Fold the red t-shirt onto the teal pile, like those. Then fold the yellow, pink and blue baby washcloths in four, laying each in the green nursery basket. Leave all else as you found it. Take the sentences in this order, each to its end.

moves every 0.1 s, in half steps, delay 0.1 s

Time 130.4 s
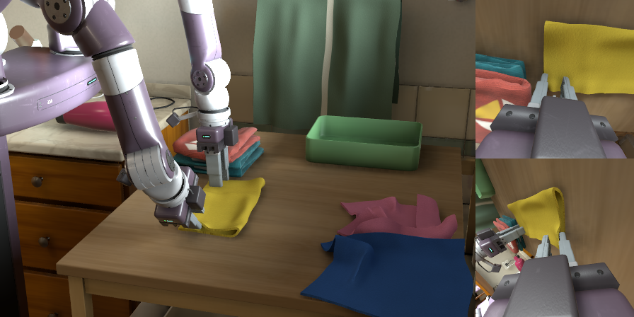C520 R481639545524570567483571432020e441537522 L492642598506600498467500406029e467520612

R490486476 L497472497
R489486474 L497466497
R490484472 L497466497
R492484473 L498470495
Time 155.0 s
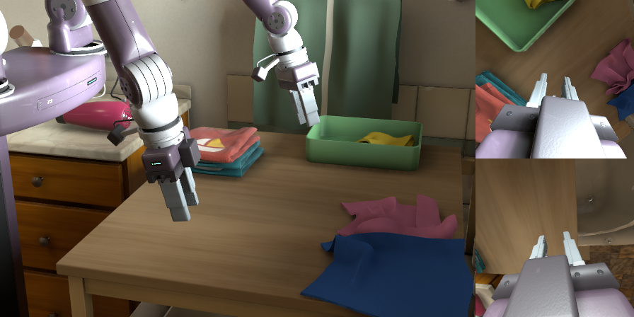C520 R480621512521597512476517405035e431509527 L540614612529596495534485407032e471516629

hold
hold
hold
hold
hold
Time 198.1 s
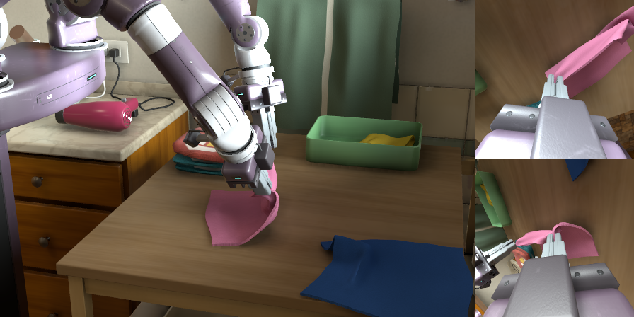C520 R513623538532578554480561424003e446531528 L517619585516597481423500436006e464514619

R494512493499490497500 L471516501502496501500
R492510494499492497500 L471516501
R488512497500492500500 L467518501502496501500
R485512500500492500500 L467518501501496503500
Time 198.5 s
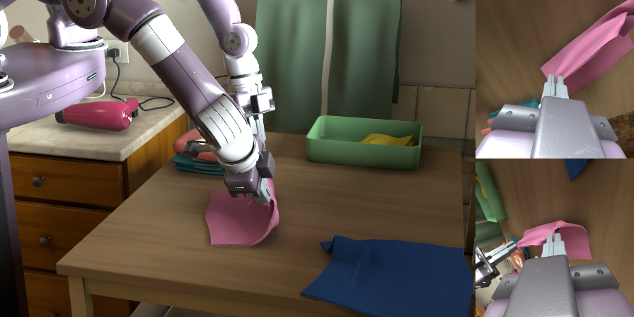C520 R512626537529578556486561422003e447535526 L511623585516597482425501434006e462514617

R480512502498492499500 L468516499501496503500
R478514501499494497500 L470518500503496503500
R480514502501494498500 L471518501
R482514501500492500500 L474518500502496501500
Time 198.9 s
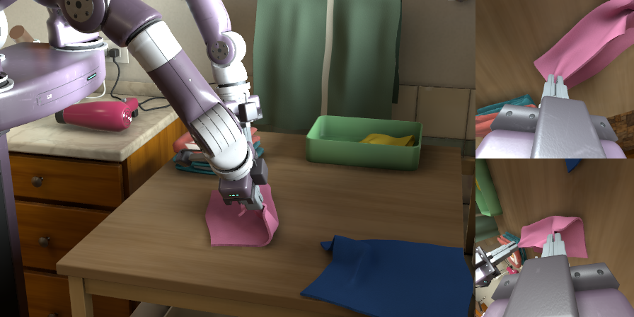C520 R508629537527578557491561422003e447537525 L505627585515598484427500432006e461515616

R482514501500492500500 L477518499502496501500
R484516502502492501500 L476522501503496503500
R485518500504492500500 L478524501501496503500
R485520500506492500500 L480524502502494501500
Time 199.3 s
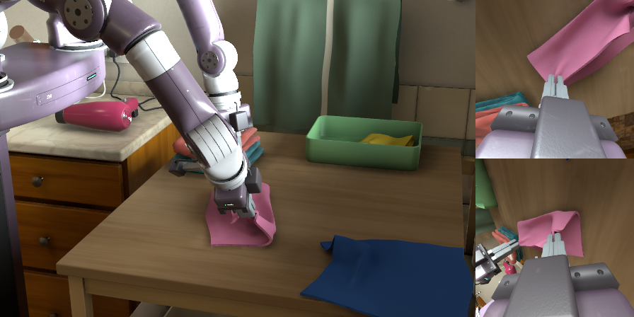C520 R505633537523577560495562422003e447539524 L500632584514598486429500430006e460517613

R485518500506492500500 L482522501502494501500
R485518500504492500500 L485520500501496503500
R488514502 L487516501
R492508503502498501500 L490510502502498501500
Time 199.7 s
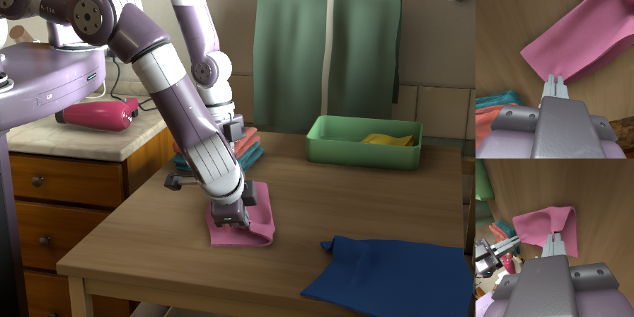C520 R502638536519574564499565424003e451541520 L496637584513598488431500428006e460520611

R494502504502498501500 L495504502
hold
hold
R497498501
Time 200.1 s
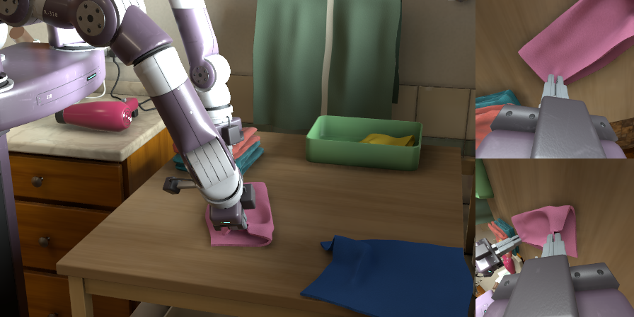C520 R501638537518574565499566425003e453541519 L496638584513598488431500427006e460521610

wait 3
R497500501 L495502502
R494502500 L493506501
R492504499 L491510501502500501500
R490504498497498501500 L491510501501500503500
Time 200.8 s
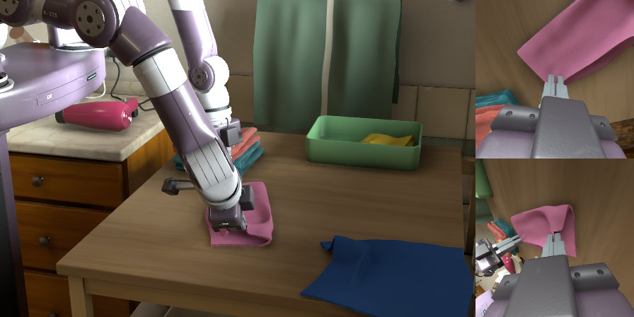C520 R501639536518574565499566425003e452541519 L495639584513599489431500427006e460521610

R487504499 L491510501501500503500
R489504500496500498500 L490512502501498503500
R491502501 L492510503502498501500
R494500500497500501510 L493506501502500501510
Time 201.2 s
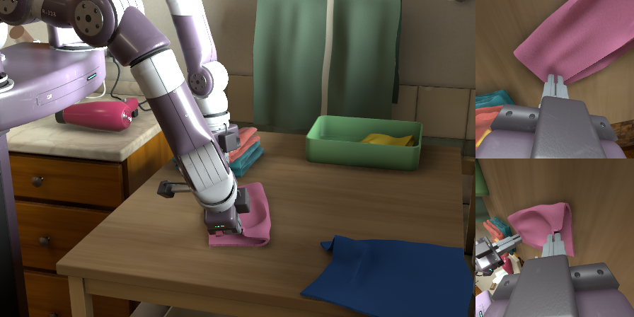C520 R499640536518575563500565424003e452541518 L493642584511599490432500427006e461523609

R495498502499500502505 L495502502502500501504
R498496506500500500509 L497500501500500500506
R499494508
R499494508500500500507 L499500502500500500509
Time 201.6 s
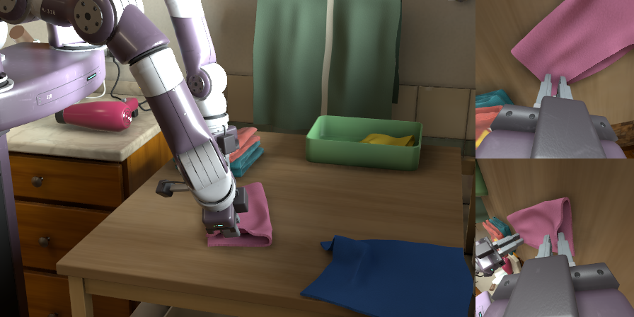C520 R498640536518575563499564423015e452540519 L493642584511599490431500427017e461524608

R499494508
R500494506 L499498502500500500509
Re512486497
Re513488495
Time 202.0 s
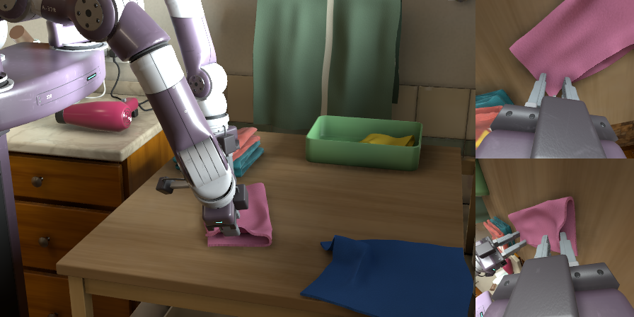C520 R498639537518576563499564423022e452539519 L493642584511599491431501427034e461524608

R499496497
R499494493498500499500
R500492485 L497492501
R501490477498500499500 L497484501
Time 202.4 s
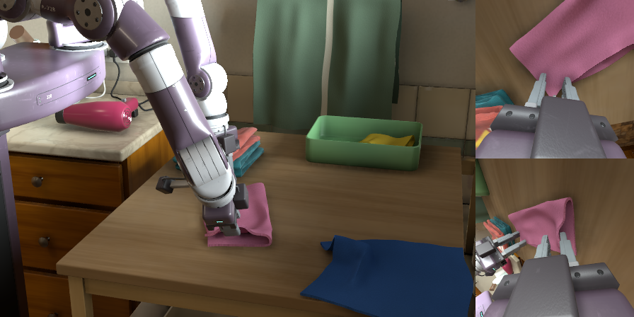C520 R498639536518576563499564423022e452539519 L493642584511599491431500427034e461524608

R502490470497500501500 L499474502
R502488468496500500500 L499468502
R500486470 L499468502
R495486470496500500500 L499472502
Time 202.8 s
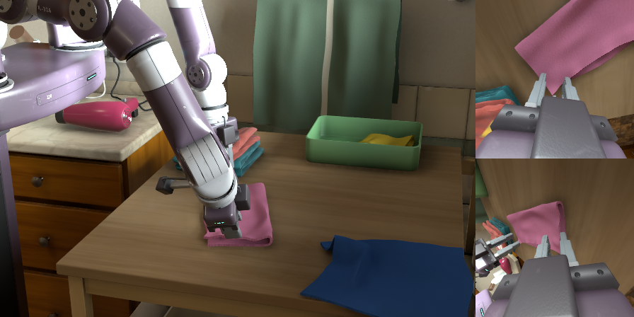C520 R499637530518577561499562422022e451538517 L493637584511599490431501427034e459520609

R494486469494500500500 L501476498500498500500
R492484468492500499500 L502482496501494503500
R491482466490502498500 L504486491501488503500
R490480461487504499503 L505488487501484503504
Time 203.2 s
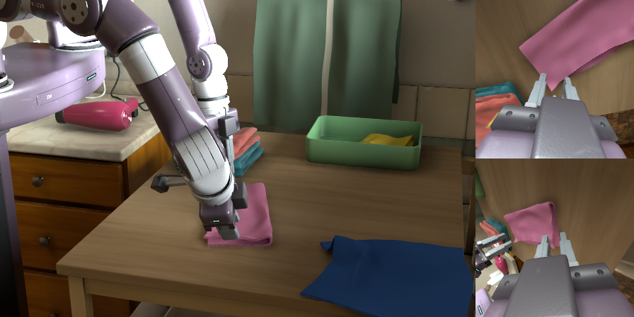C520 R498634522519580558499559419022e449536514 L493632583510599491434500425034e458516610

R489478459483506499500 L508488482501478503500
R486476457481506499503 L509488478503474503503
R486476457481506499500 L510488476503472503500
R486476457479506498500 L513488475503470503500
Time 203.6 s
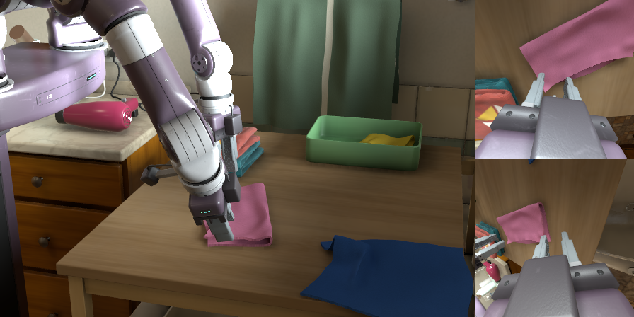C520 R495630513522586547496549413028e446529512 L495630579509599495447500415041e458516608

R488476456478506500500 L512490472502468505500
R487476458478506500504 L512490472502466505505
R488478462478506500500 L514490471500466504500
R489478465481504499500 L514492473500468504500
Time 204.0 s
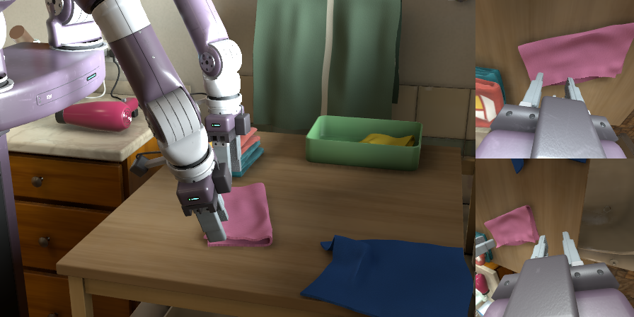C520 R493625503525591532493535407032e442521512 L498628573506600499470501405046e459519604

R489480469483504499500 L511492474500468506500
R489484474485504500503 L511492474500470506504
R493486480487504499500 L511494479500474504500
R495490487491502501500 L510496482499478502500
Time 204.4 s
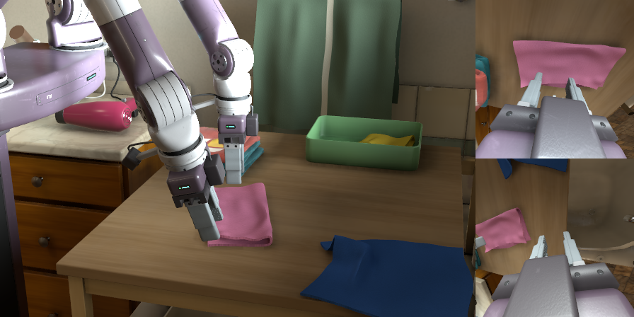C520 R491622497526594521490524403035e439516513 L501627566502600500492500400050e461522601

R496492494494502500500 L507496488499482502500
L504496491499486502500
L502498496
hold
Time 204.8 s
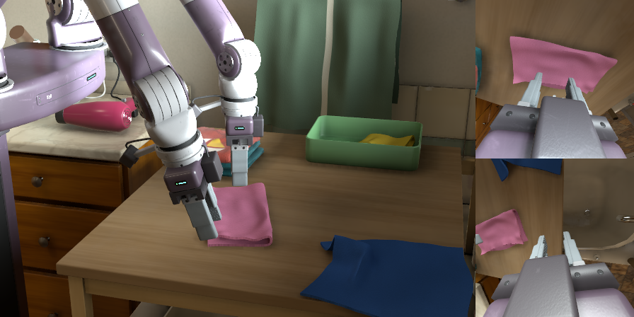C520 R491621495527595517489520403035e438514514 L502626564500600500505500400050e462525599

R499498502
hold
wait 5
L499506502
L499516502500500500504
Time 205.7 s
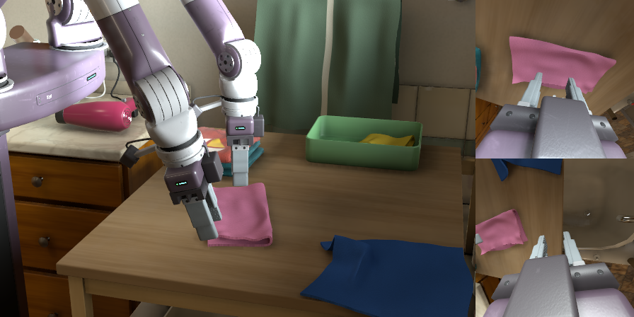C520 R491621495527595517489520403035e438514514 L503626563501600500504500400050e462525599

L498524499
L499528497498502499506
L497532497
L496534498
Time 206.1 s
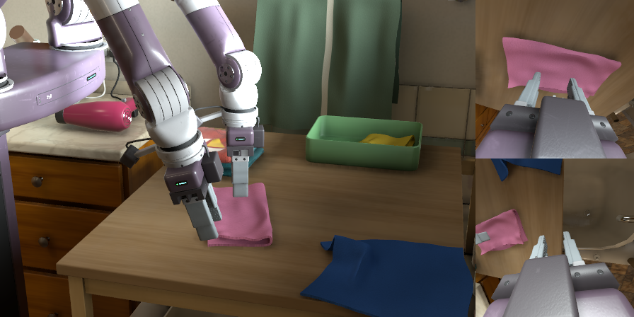C520 R491621495527595517489520403035e438514514 L503632563500600500504500400056e463529598

L496534498500502500500
L499532497500502500504
L499530497
L498526499
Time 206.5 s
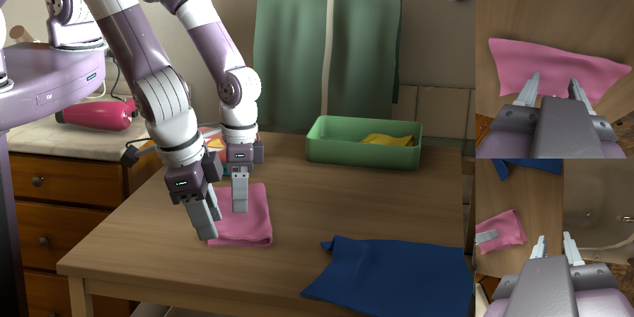C520 R491621495527595517489520403035e438514514 L503640562500600500503500400060e464535596

L498520499
L498514499
hold
L497506501500502500493
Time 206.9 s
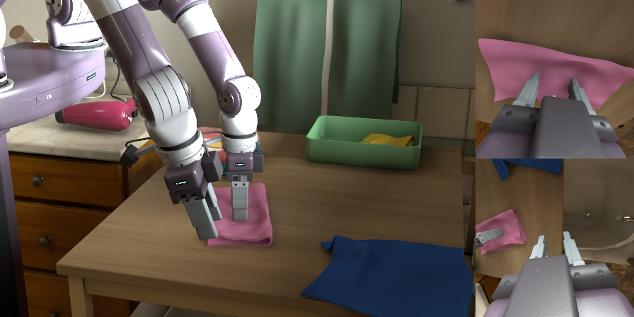C520 R490621495527595517489520403035e438514514 L503643561500600500503500400059e465539596

hold
hold
hold
L497506503500500500493
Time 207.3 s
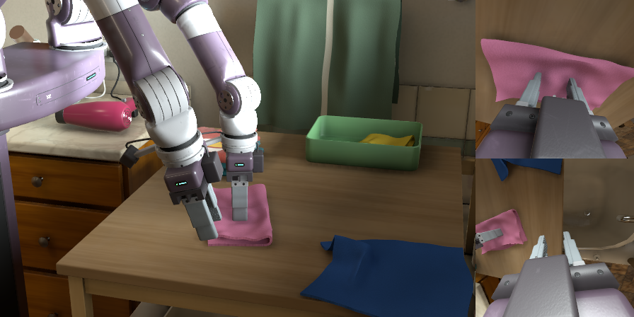C520 R491621495527595517489520403035e438514514 L503643561500600500502500400053e465539596

hold
L497506503500500500493
hold
L496506505500500500493
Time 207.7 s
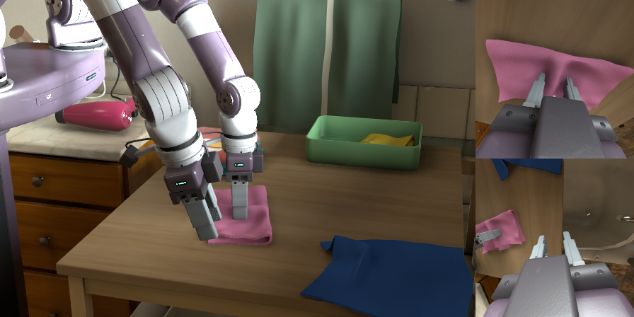C520 R491621495527595517489520403035e438514514 L503643561501600500502500400040e465539596

hold
L496506505501500503493
hold
L498506506500500500492
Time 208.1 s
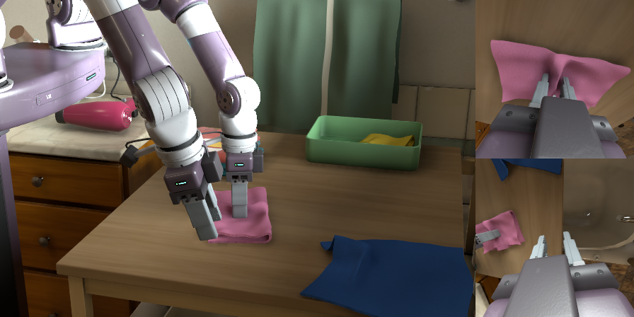C520 R491621495527595517489520403035e438514514 L503643561500600500502500400027e465539596

hold
L496506505500500500492
hold
L497506503502500501492
